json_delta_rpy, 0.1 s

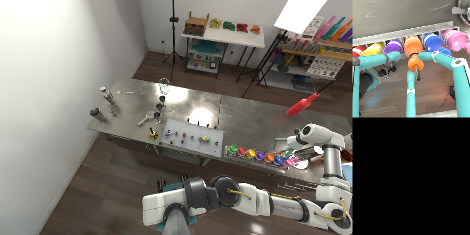R 167 -745 233, -4 -1 -100, -91 -42 4, 36, tips 0 -29 199, 19 10 202, -20 11 202. Base. Camera 35 -26 1148, 49 -8 -87, -17 -98 -1

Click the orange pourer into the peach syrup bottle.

{"arm": {"position": {"x": 0.1, "y": -0.4, "z": -2.0}, "grip": 0.12}}
